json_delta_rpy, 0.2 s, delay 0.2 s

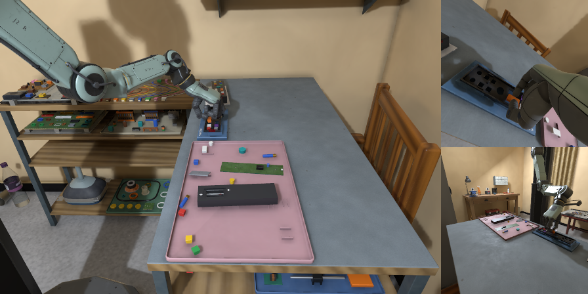R 609 387 834, 2 1 -100, 95 -30 1, 2, tips 23 40 129, 25 69 131, 8 53 82, -14 49 74. Camera 433 -659 1359, 17 84 -52, 98 -22 -3

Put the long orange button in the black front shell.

{"arm": {"position": {"x": -0.4, "y": -0.6, "z": -2.6}, "rotation": {"roll": 0.5, "pitch": 0.0, "yaw": 0.4}, "grip": 0.00}}
